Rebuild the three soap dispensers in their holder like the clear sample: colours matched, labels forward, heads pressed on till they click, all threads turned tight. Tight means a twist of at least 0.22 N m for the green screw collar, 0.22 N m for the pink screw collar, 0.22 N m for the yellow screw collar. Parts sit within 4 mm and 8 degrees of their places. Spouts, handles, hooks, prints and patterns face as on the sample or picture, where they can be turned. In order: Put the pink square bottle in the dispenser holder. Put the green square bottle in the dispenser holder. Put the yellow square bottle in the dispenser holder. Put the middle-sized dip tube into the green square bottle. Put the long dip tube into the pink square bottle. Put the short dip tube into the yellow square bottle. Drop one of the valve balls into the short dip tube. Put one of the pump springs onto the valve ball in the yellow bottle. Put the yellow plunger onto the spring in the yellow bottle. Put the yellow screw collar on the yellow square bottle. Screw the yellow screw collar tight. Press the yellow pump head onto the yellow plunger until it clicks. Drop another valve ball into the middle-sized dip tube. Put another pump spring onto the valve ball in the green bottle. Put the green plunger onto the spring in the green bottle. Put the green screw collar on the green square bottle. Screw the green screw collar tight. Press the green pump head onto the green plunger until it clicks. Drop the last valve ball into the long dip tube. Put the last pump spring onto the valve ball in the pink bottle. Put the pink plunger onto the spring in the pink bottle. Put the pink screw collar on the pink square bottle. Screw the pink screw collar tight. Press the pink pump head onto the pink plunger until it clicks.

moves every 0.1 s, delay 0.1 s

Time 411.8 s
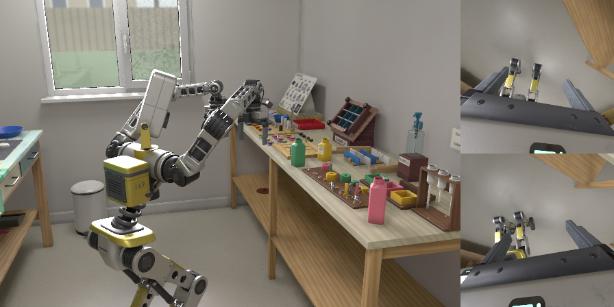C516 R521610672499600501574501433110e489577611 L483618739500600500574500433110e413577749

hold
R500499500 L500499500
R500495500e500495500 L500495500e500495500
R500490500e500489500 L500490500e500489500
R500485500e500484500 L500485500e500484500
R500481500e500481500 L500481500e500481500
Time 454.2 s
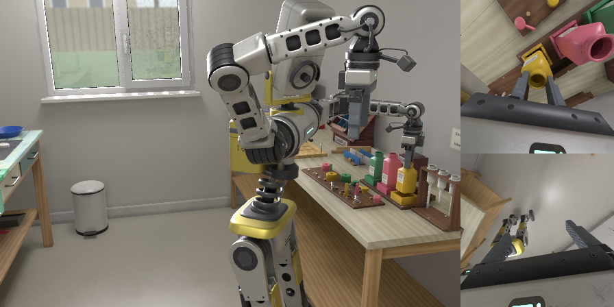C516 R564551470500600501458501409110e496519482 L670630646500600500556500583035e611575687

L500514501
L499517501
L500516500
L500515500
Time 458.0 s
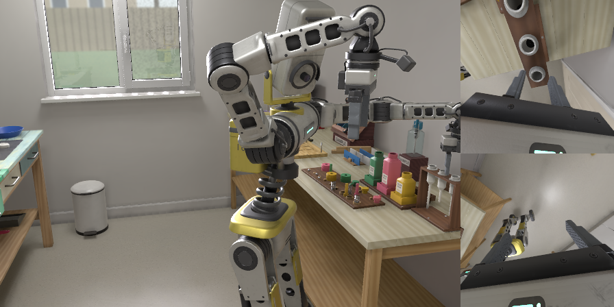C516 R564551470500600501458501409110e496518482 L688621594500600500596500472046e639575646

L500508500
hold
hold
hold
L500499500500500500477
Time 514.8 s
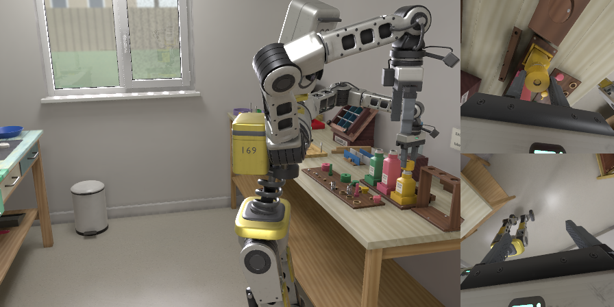C516 R590551480500600501481501402110e522519476 L670630647499600500413500450045e609565684

L500512500500502500500
L500507500500514500500
L500503500500528500500
L500502500500541500500
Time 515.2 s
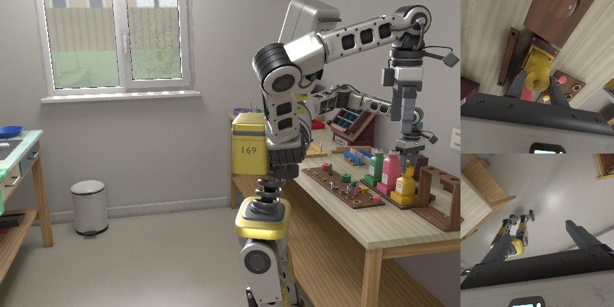C516 R590551480500600501481501402110e522519476 L670635647500600500409500458045e610567684

L500502500500551500500
L500502500500555500500e500500500
L500502500500556500500
L500502500500557500500
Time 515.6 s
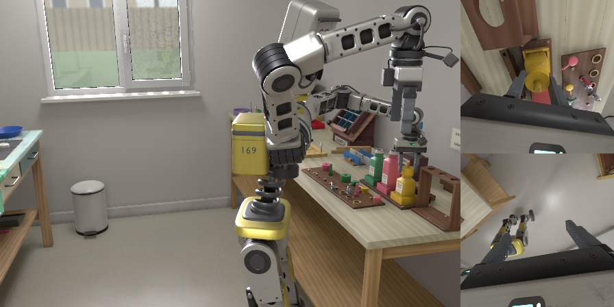C516 R590551480500600501481501402110e522519476 L670635647500600500403500526045e610568684

L500502500500556500500
L500502500500556500500
L500502500500556500500e501498499
L500502500500556500500
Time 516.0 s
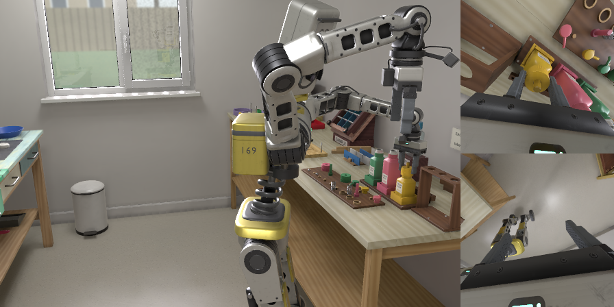C516 R590551480500600501481501402110e522519476 L670635647500600500454500589045e609569685

L500502500500556500500
L500502500500557500500
L500502500500557500500
L500502500500556500500
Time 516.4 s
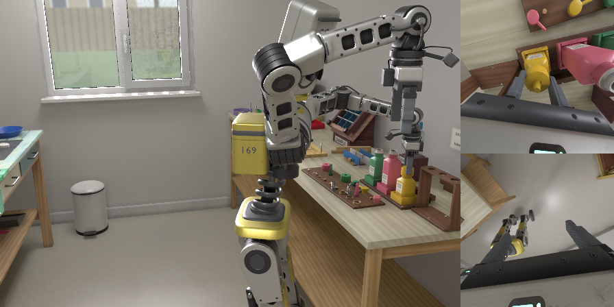C516 R590551480500600501481501402110e522519476 L670635647500600500534500594045e609569685

L500502500500556500500
L500502500500556500500e500500500
L500502500500556500500
L500502499500556500500
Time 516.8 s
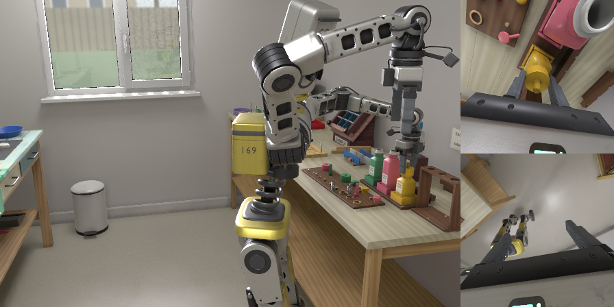C516 R590551480500600501481501402110e522519476 L670635647500600500592500538045e609569685

L500502499500556500500
L500502500500556500500e501499499
L500502500500556500500
L500502500500556500500
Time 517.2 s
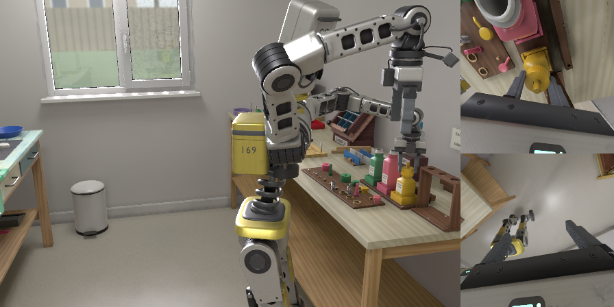C516 R590551480500600501481501402110e522519476 L670636647500600500591500458045e610570685

L500502500500556500500
L500502500500556500500
L500502500500555500500
L500502500500547500500e501499499
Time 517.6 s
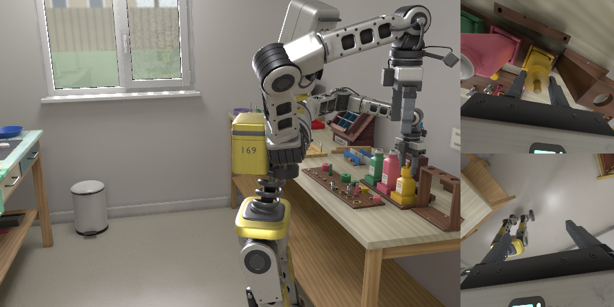C516 R590551480500600501481501402110e522519476 L670636647500600500530500405045e609570685

L500502500500537500500
L500502500500521500500
hold
hold
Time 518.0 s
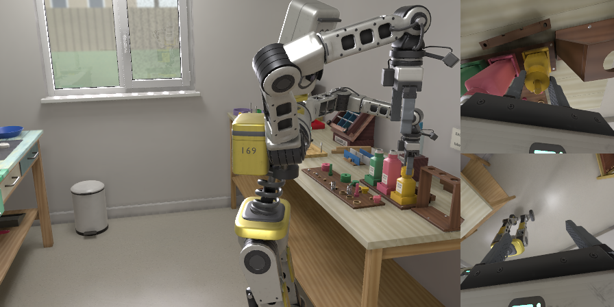C516 R590551480500600501481501402110e522519476 L670636647500600500477500403045e610570685

L500500500
hold
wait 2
L500501500500486500510
L500502500500471500500
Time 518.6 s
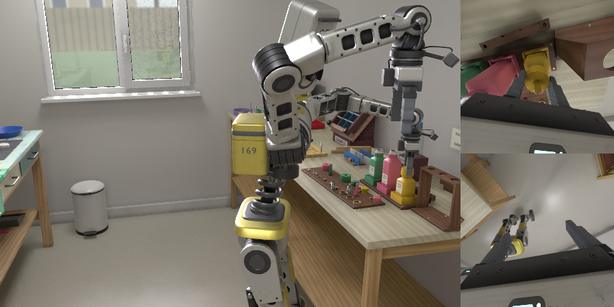C516 R590551480500600501481501402110e522519476 L670636647500600500478500402045e609570685

L500502500500458500500
L500500499500449500500
L500500500500445500500
L500500500500444500500e501497499
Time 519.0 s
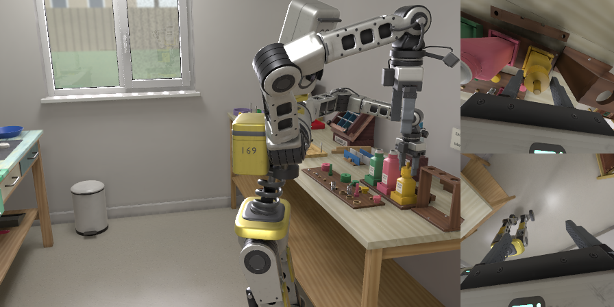C516 R590551480500600501481501402110e522519476 L670636647500600500543500410055e610571685

L500500500500444500500
L500500500500444499500
L500500500500444499500
L500500500499444500500
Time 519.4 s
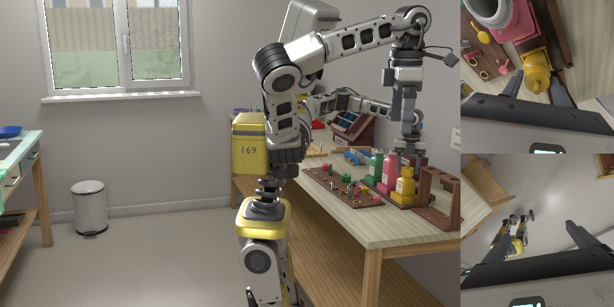C516 R590551480500600501481501402110e522518476 L670636647500600500596500471055e610570685

L500500500499444500500e501498499
L500500500500444500500
L500499499500444500500
L500500500500444500500
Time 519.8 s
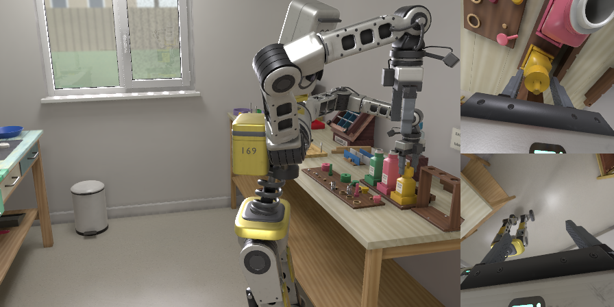C516 R590551480500600501481501402110e522519476 L670636647500600500586500552055e609570685

L500501501500444500500e501497499
L500500500500444500500
L500499499500444500500
L499500500500445500500
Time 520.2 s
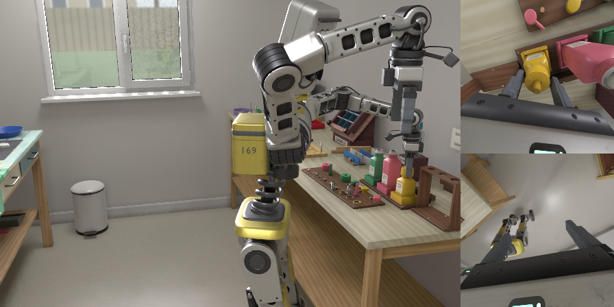C516 R590551480500600501481501402110e522519476 L670636647500600500519500598055e610569685

L500501500500444500500
L500500500500444500500e502497498
L500500500500444500500
L500499500500444500500
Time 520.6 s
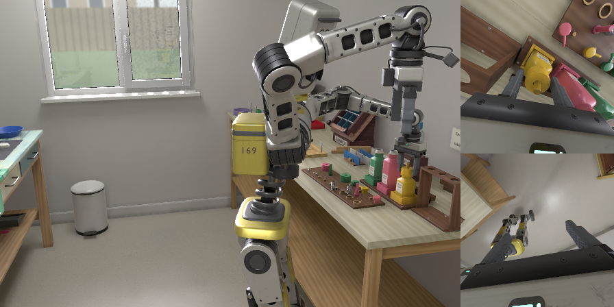C516 R590551481500600501481501402110e522519476 L670636647500600500440500580055e610569684

L500500501500444500500
L500500501500444500500
L500501500500444500500e499496500
L500500500500446500500
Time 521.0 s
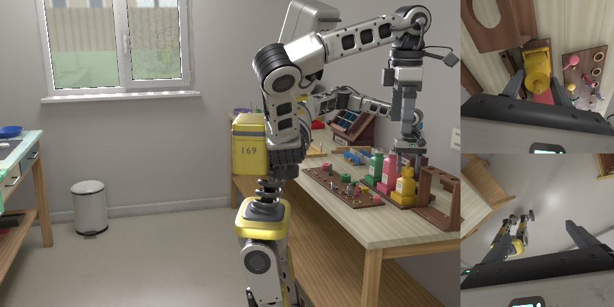C516 R590551481500600501481501402110e522519476 L670636647500600500400500509055e610568685

L500499499500454500500
L500500500500464500500
L500501500500479500500
hold
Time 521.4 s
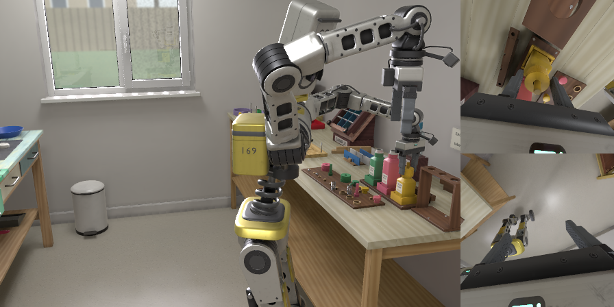C516 R590551480500600501481501402110e522519476 L670636647500600500414500450055e610567684

hold
hold
L500500500500514500487
L500500500500529500500
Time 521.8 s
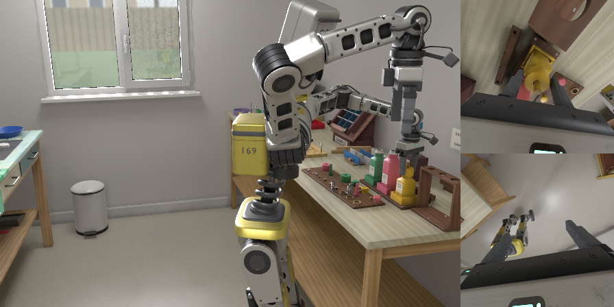C516 R590551480500600501481501402110e522519476 L670636647500600500414500449055e610567684

L500500500500543500500
L500500500500551500500e500500500
L500500501500555500500
L500500501500556500496
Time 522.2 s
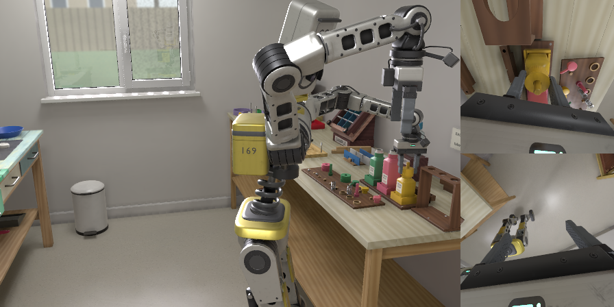C516 R590551480500600501481501402110e522519476 L670636647500600500401500513045e610568684

L500500500500556500500
L500500500500556500500e501499499
L500500500500556500500
L500500500500557500500
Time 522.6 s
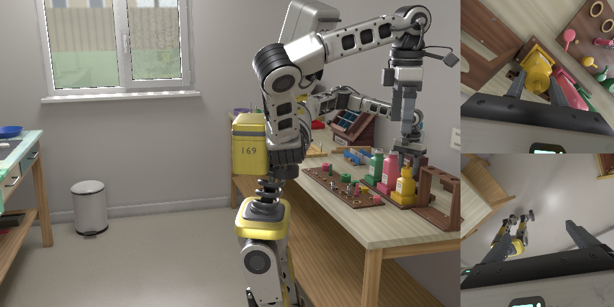C516 R590551480500600501481501402110e522519476 L670637647500600500443500582045e610569684

L500501500500557500500
L500501500500556499500
L500501500500556499500
L501500500500556500500e501499499
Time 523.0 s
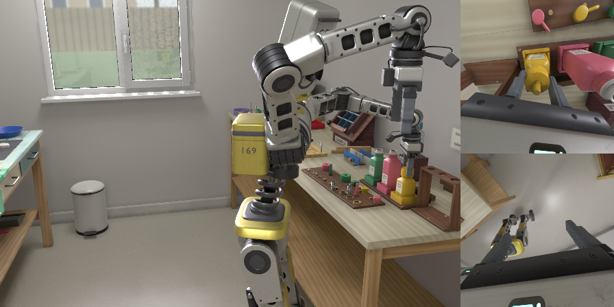C516 R590551480500600501481501402110e522519476 L669637647500600500524500597045e609570685

L501500500500556500500
L501501500500556500500
L500501500500556499500
L500501500500556499500
